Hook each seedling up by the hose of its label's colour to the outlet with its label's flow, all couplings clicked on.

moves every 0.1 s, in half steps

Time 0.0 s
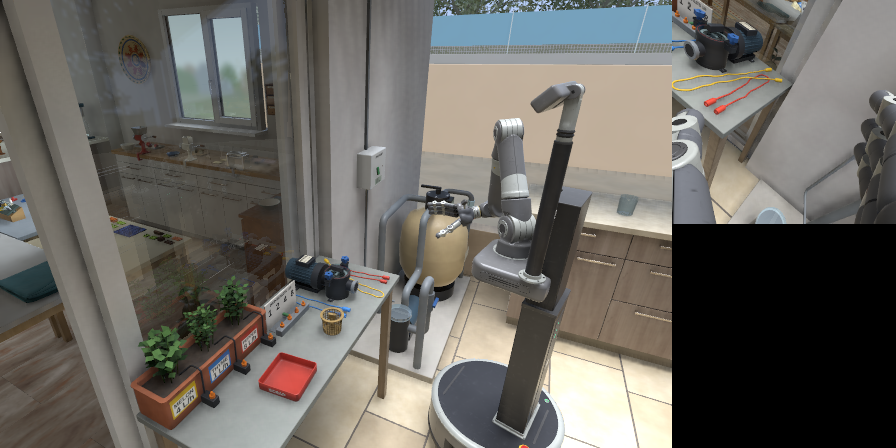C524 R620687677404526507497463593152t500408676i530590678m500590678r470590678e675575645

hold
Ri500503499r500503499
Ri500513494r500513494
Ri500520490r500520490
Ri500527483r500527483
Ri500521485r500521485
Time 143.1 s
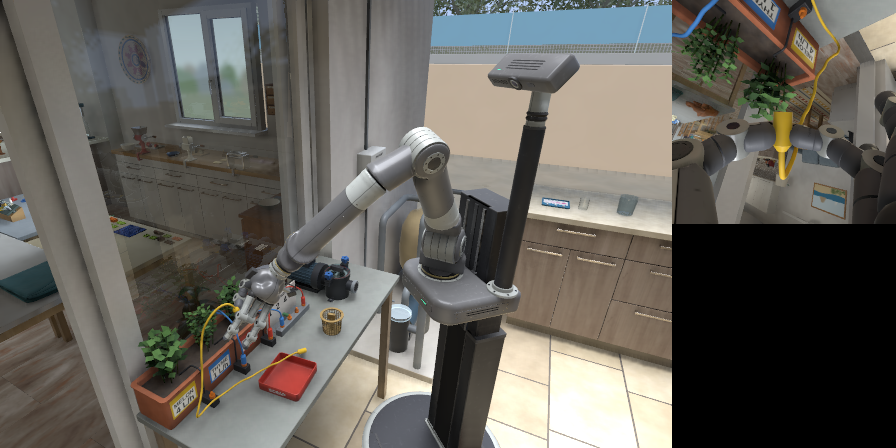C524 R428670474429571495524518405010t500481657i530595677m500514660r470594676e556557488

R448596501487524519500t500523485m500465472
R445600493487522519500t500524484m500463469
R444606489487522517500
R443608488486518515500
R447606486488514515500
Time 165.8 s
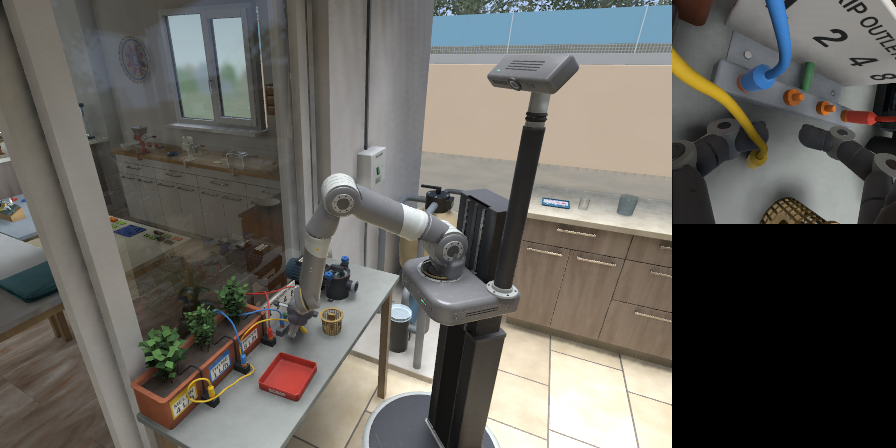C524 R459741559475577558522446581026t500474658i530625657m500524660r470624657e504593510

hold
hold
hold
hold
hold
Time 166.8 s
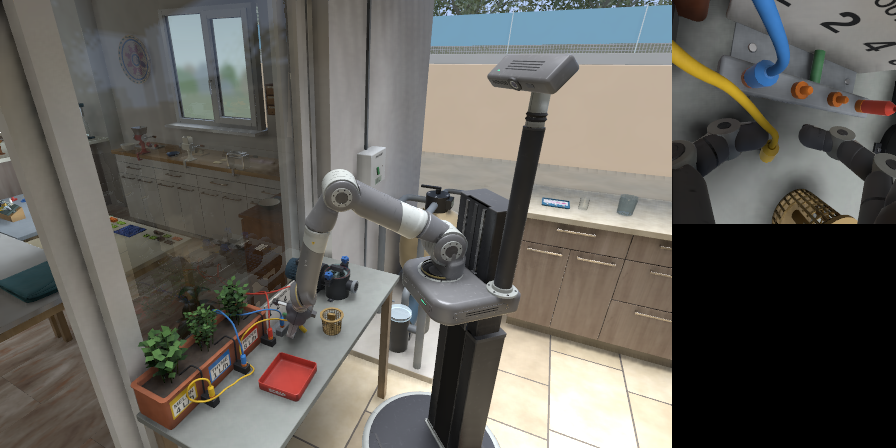C524 R460743558483584551530455584026t500474658i530625657m500524660r470624657e504591515

R509508495479524494500
R509508497479524494500
R508508497481522494500
R505506496487516494500
R503504497492510496500
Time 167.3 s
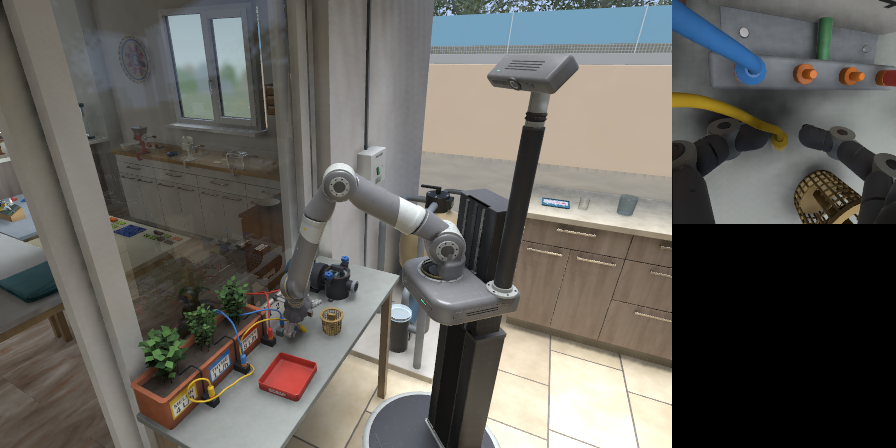C524 R462745556496592540545466583026t500474658i530625657m500524660r470624657e504590531

R504502499496506499500
hold
R500500500
hold
hold
R503504501499498498500
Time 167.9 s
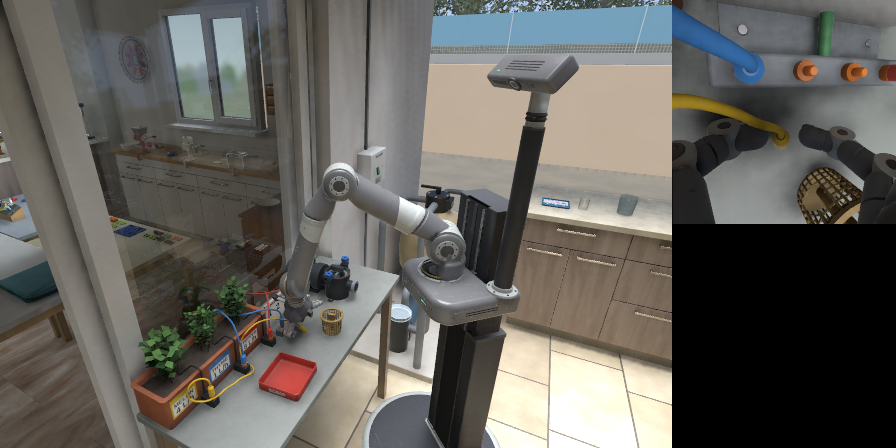C524 R463745556497592538546467583026t500474658i530625657m500524660r470624657e504590533

R506508500497494499500
R510514499496492499500
R514518497493490498500
R513516500493492498500
R508510499496494499500
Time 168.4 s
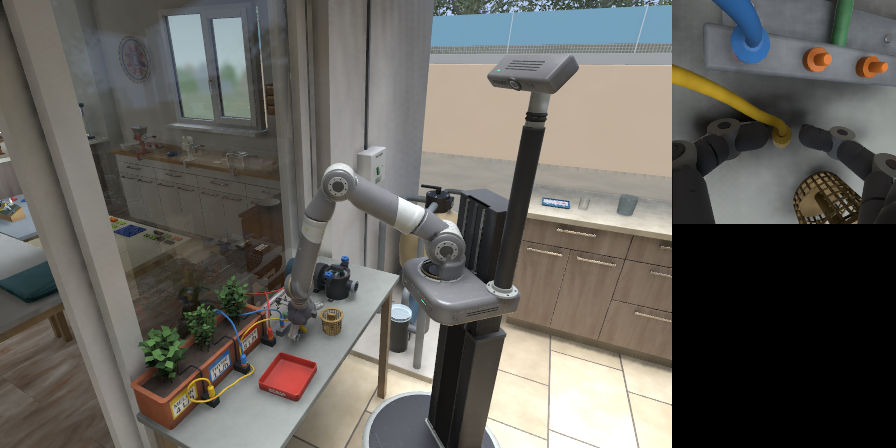C524 R465749556496594534539471587026t500474658i530625657m500524660r470624657e503591535

hold
hold
hold
Rt500506500m500495500
hold
Rm500495500
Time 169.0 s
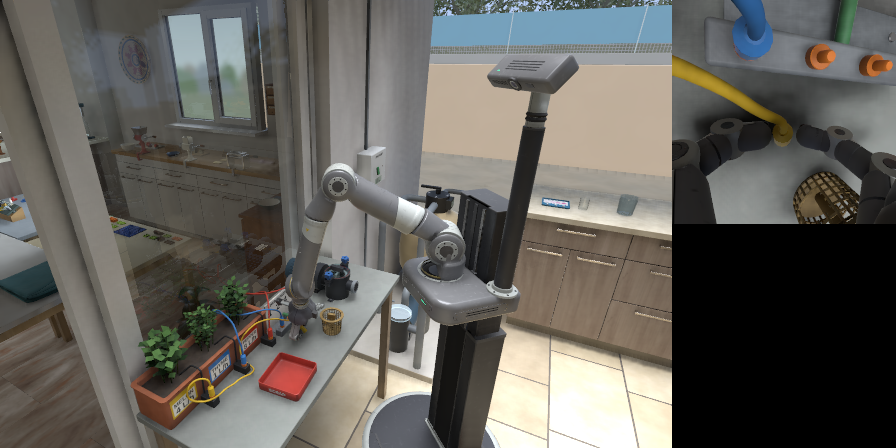C524 R466749556495594533538471588020t500478658i530625657m500520660r470624657e503591535

Rt500503500m500495500
Rt500503500m500495500
Rt500499499m500498499
Rt500501498i500496504m500495497r500497503
Rt500504497i500493506m500490494r500493506
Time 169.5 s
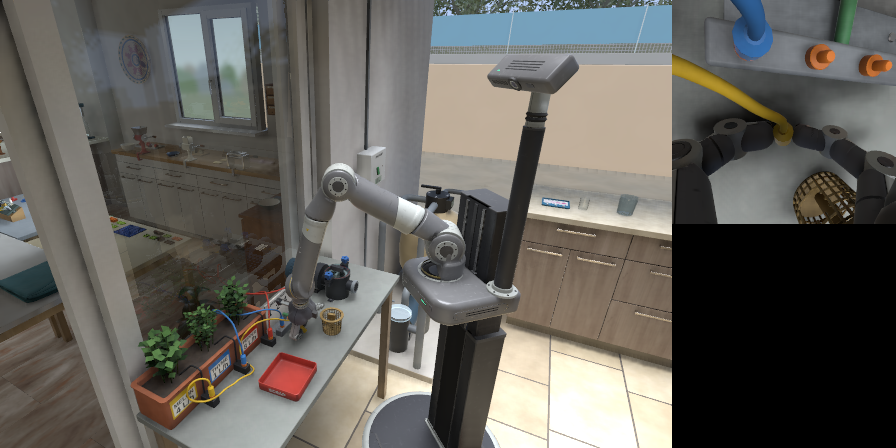C524 R466749556495594533538471588015t500479658i530624657m500517660r470624658e503591535

Rt500506497i500493506r500493506
Rt500507497i500492506m500490495r500492506
Ri500492506r500492506
Ri500492506r500492506
Ri500492505m500490495r500492505
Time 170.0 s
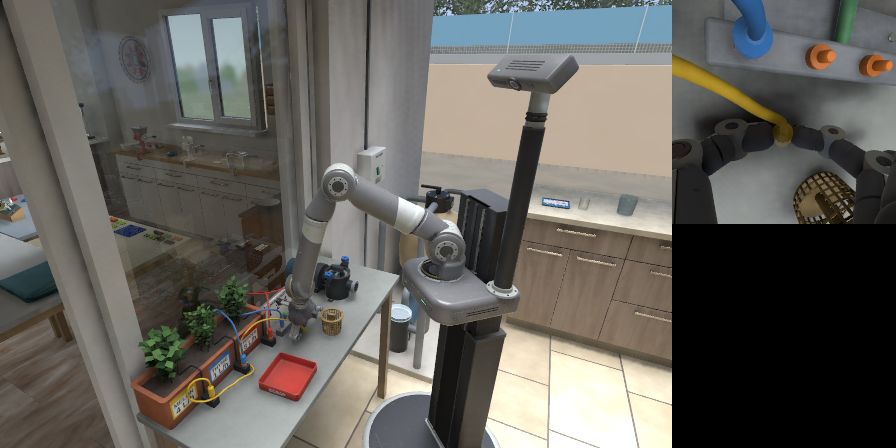C524 R466749556495594533538471588012t500480657i530612667m500516659r470612667e503591535

R500498500t500512494i500494504m500480489r500495503
R500492500t500520488i500496502m500469479
R501482502501504502500t500524485i500495503m500464473r500495502
R501470502502506506500t500524485i500495503m500464472r500494503
R499460504505508509500i500494503m500463471r500493503
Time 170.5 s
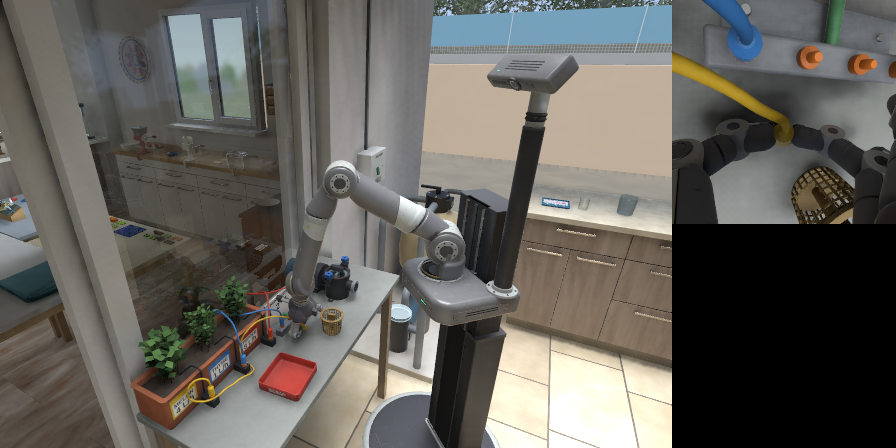C524 R466745556494594534541471586011t500482657i530603673m500515660r470603672e505588534

R496450514509514514500t500524484r500493504
R493448523511520520500i500497501r500494503
R490446533513524525500i500496501
R488452540514526529500
R487460542513528532500
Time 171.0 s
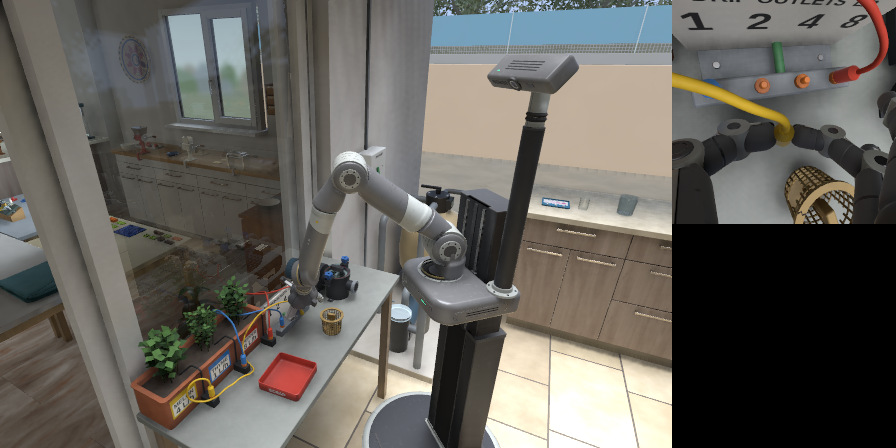C524 R463731564483588545562474574011t500482657i530596675m500516660r470595676e511580520

R487472542513526532500
R489484537512522530500e496526419
R490492533509520527500e492526452
R491498535509520527500e486520490
R488502540508518529500
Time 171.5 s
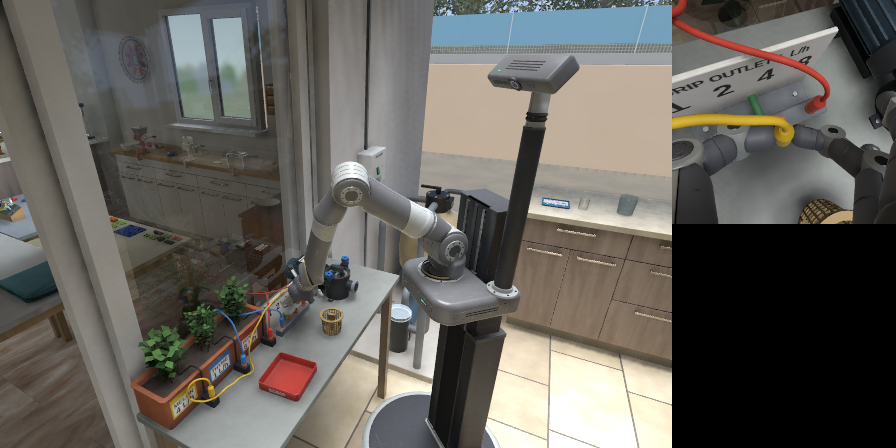C524 R460727574472577558582488556011t500482657i530595675m500516660r470595676e510584506

R488506534506514525500
R491510524504512518500
R494510515502508512500
R497508509503504508500
hold
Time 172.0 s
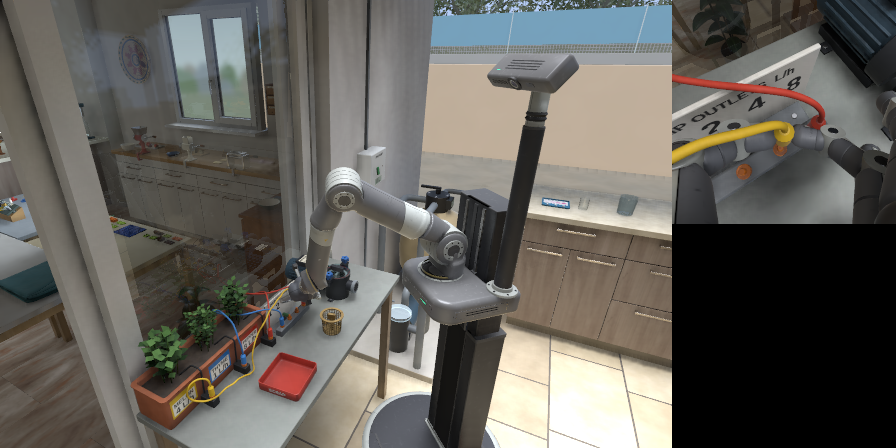C524 R457729581466570563588499548011t500482657i530595675m500516660r470595676e506589509

hold
R503508497498500501500
R502516493
R502518493
R501518491
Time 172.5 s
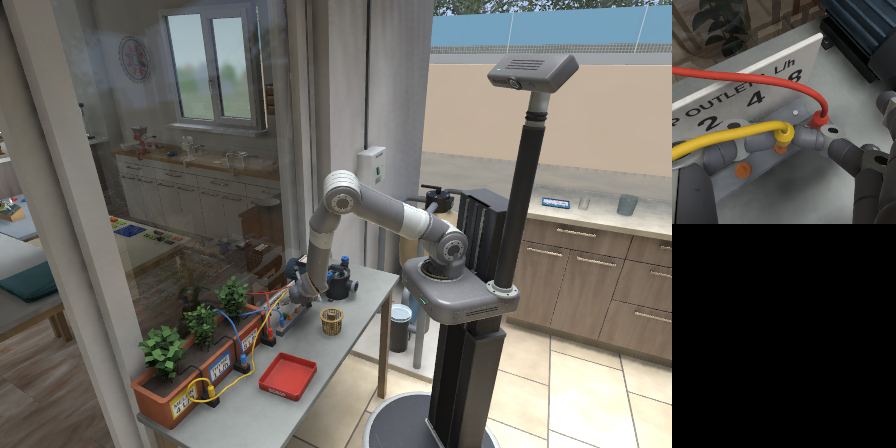C524 R458732580466570563588500548011t500482657i530595675m500516660r470595676e505591509

R502520493
R501522497499500503500
R500520500
R500516500
R500514500
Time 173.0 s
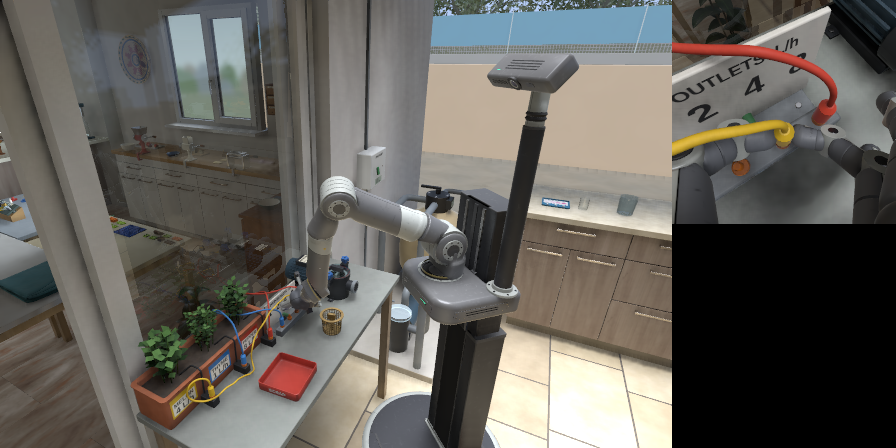C524 R458737579465570563588501548011t500482657i530595675m500516660r470595676e502595510

R500516500
R500522500
R500526500
R502530499499500498500
R502536499
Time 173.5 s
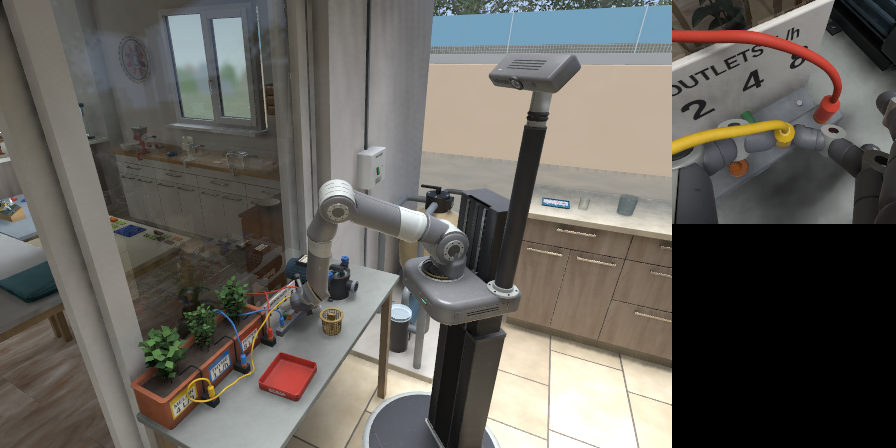C524 R458740579465569563588501548011t500482656i530595675m500516659r470595676e501598510

R502528499
hold
hold
R502520499
R502512499
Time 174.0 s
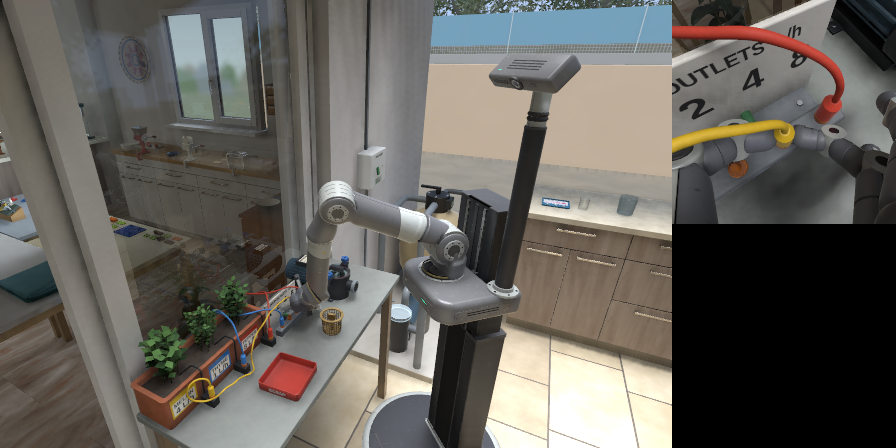C524 R458740579465569563588501548011t500482656i530595675m500516659r470595676e501598510

R502506499
R502500499
R502498499
hold
hold
R500498500t500512493m500478487
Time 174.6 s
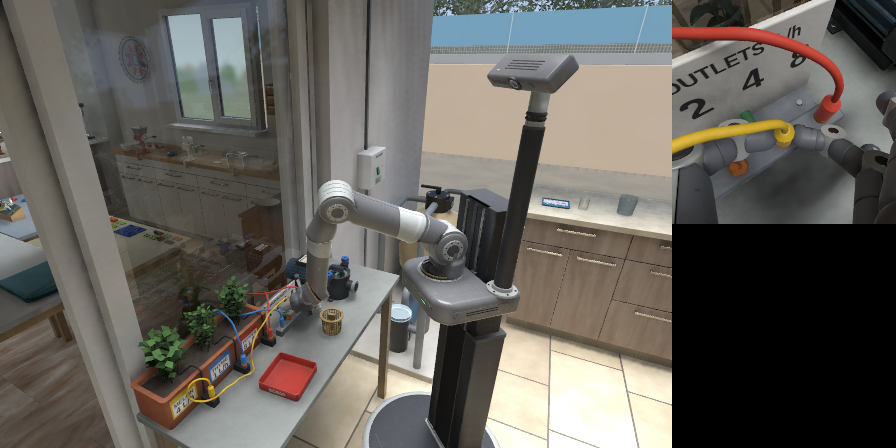C524 R458740579465570563588500548011t500482657i530595675m500516660r470595676e501598509

Rt500500499m500499500
Rt500498500m500501500
R500498500t500498500m500502500
Rt500497500m500503500
Rt500495500i500508496m500505500r500508496
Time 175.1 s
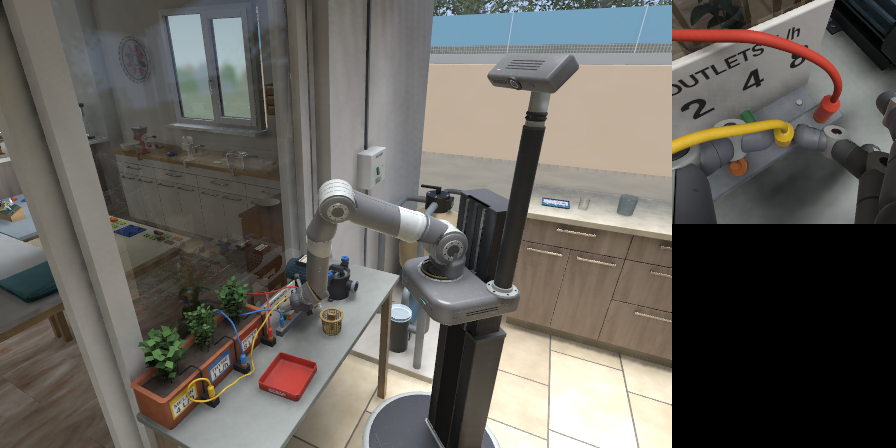C524 R458739579465570563588501548018t500478657i530596675m500519660r470595676e501597510

Rt500495501i500515492r500517491
Rt500497501i500522487r500517490
Rt500499501i500518488r500516489
Ri500513490r500513490
R501498497t500499500i500507494m500501499r500510492
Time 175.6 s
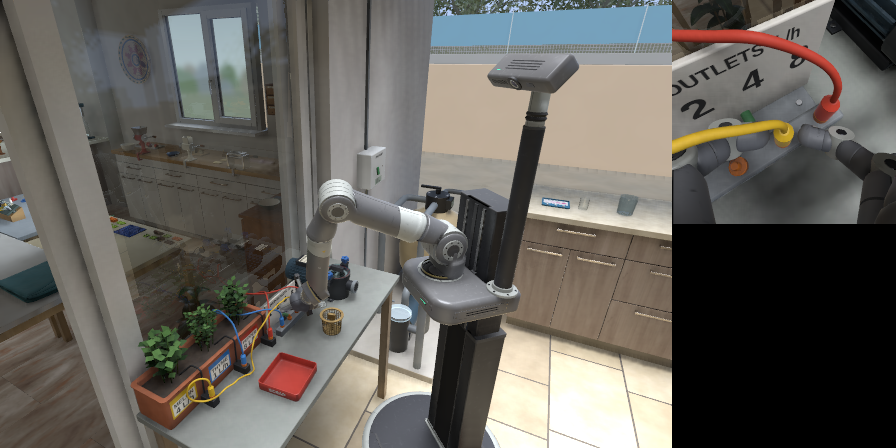C524 R458739579465570563588501548025t500475658i530621660m500523660r470620661e501597510

R504494494i500505496m500501500r500506495
R511486488m500501500
R518476479
R526464472r500501499
R537454464
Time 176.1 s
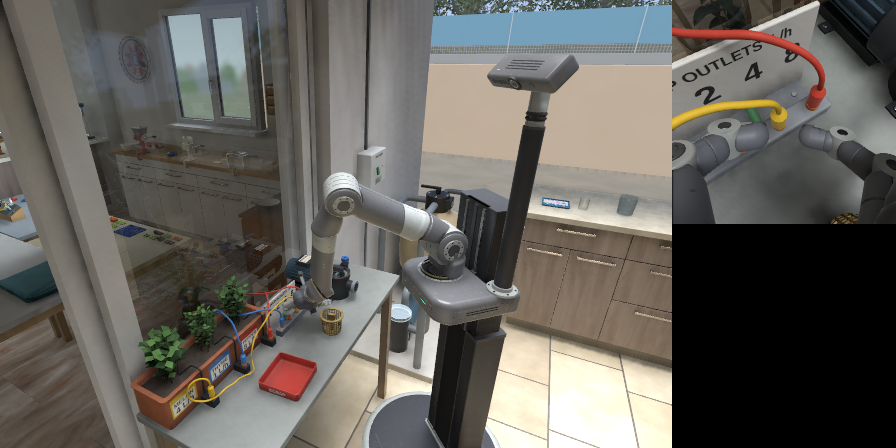C524 R463732573465570563588501548026t500474658i530625657m500524660r470624657e505591507

R543446458
R546440455502502499500
R543434452
R535426448
R528418446502504499500e580428488
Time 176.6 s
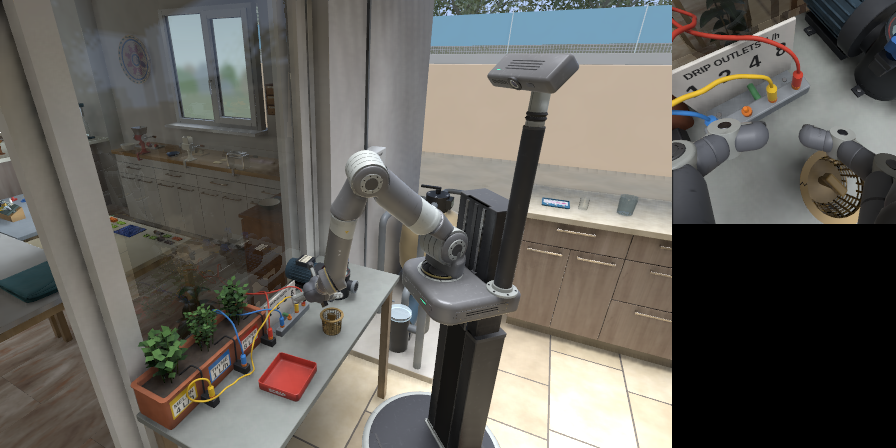C524 R474714560465569563588501547026t500474658i530625657m500524660r470624657e522574499

R521412444e587428502
R518416446502504499500e584434512
R517424450
R512440460
R506460475500502500500
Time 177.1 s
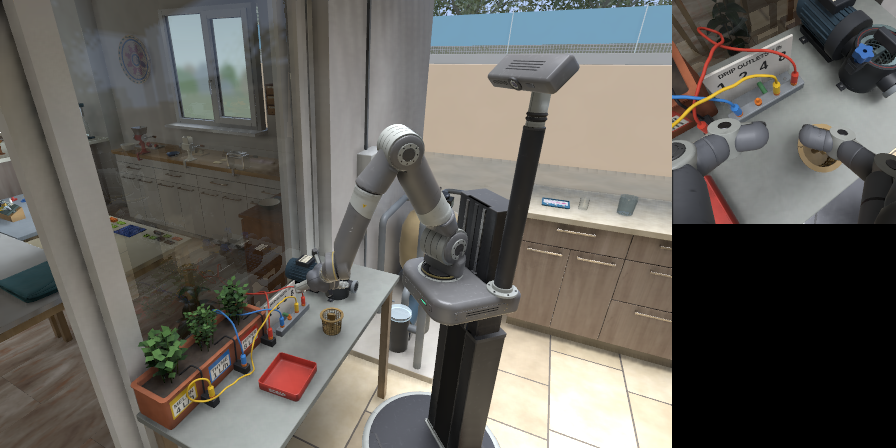C524 R479694547467569564589500546026t500474658i530625657m500524660r470624657e543557502

R502478487
hold
hold
hold
R500500500
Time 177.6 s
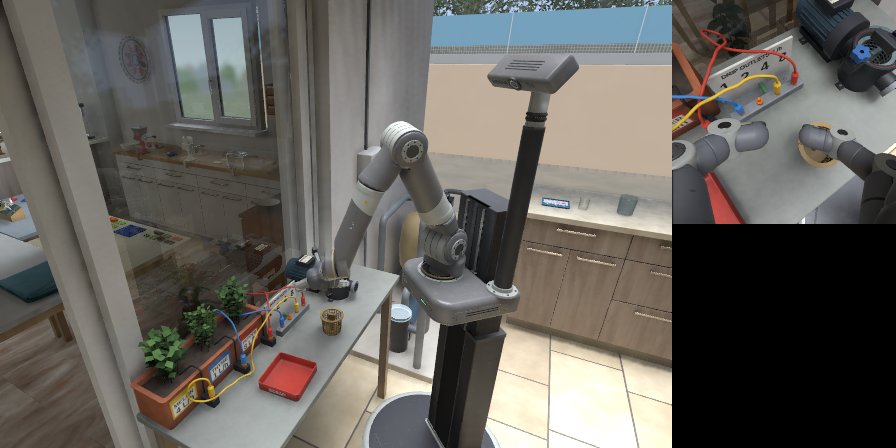C524 R479692546467569564589500545026t500474658i530625657m500524660r470624657e546555503

hold
hold
hold
hold
hold
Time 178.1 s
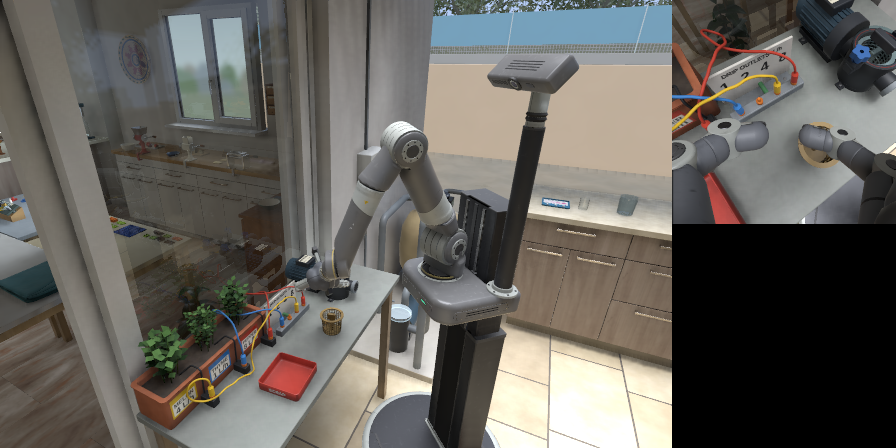C524 R479692546467569564589500545026t500474658i530625657m500524660r470624657e546556503

done
